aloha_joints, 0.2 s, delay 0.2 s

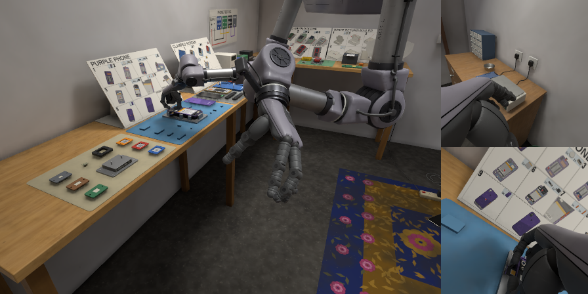R joints 11 1 79 -26 -65 49, 523 -344 48, -3 1 -100, 73 -68 -3, 8, tips 15 30 108, 22 63 110, 5 43 71, -11 40 64, -27 38 57. L joints -9 3 116 -46 -91 126, 386 429 206, 60 28 -75, 47 -88 5, 96, tips 15 12 123, 26 -105 124, 5 -106 125, -16 -106 122, -40 -102 103. Torso joints 781. Base. Camera 496 785 457, -14 -87 -48, -99 17 -1
[-0.153, 0.058, 2.031, -0.798, -1.592, 2.206, 1.00, 0.015, 0.012, 0.123, 0.026, -0.105, 0.124, 0.005, -0.106, 0.125, -0.016, -0.106, 0.122, -0.040, -0.102, 0.103, 0.185, 0.014, 1.383, -0.446, -1.137, 0.852, 0.08, 0.015, 0.030, 0.108, 0.022, 0.063, 0.110, 0.005, 0.043, 0.071, -0.011, 0.040, 0.064, -0.027, 0.038, 0.057, 0.781, 0.000, 0.000, 0.000]

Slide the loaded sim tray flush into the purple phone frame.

[-0.153, 0.058, 2.032, -0.798, -1.592, 2.206, 1.00, 0.015, 0.012, 0.123, 0.026, -0.105, 0.124, 0.005, -0.106, 0.125, -0.016, -0.106, 0.122, -0.040, -0.102, 0.103, 0.198, -0.105, 1.391, -0.561, -1.249, 0.698, 0.08, 0.015, 0.030, 0.108, 0.022, 0.063, 0.110, 0.005, 0.043, 0.073, -0.011, 0.040, 0.066, -0.027, 0.038, 0.059, 0.781, 0.000, 0.000, 0.000]
